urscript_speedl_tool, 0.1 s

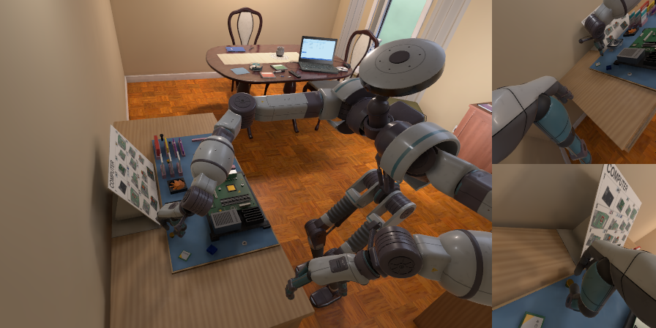R -212 904 673, 1 100 0, -86 1 51, 10, tips 24 37 133, 26 80 135, 8 54 93. L 254 713 364, 1 100 0, 100 -1 -1, 119, tips 22 14 152, 30 -130 154, 6 -130 154. Base. Camera 949, 5 63 78, 100 -9 0

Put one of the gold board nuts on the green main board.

speedl(in_tool([0.005, 0.006, 0.048, 0.00, 0.00, 0.00]), a=5) # right
rq_move(233) # right
set_thumb([0.000, 0.000, 0.000]) # right
set_index([0.000, 0.000, 0.000]) # right
set_middle([0.000, 0.000, 0.000]) # right
speedl(in_tool([0.000, 0.000, 0.000, 0.00, 0.00, 0.00]), a=5) # left
rq_move(0) # left
set_thumb([0.000, 0.000, 0.000]) # left
set_index([0.000, 0.000, 0.000]) # left
set_middle([0.000, 0.000, 0.000]) # left
set_base([0.000, 0.000, 0.00])
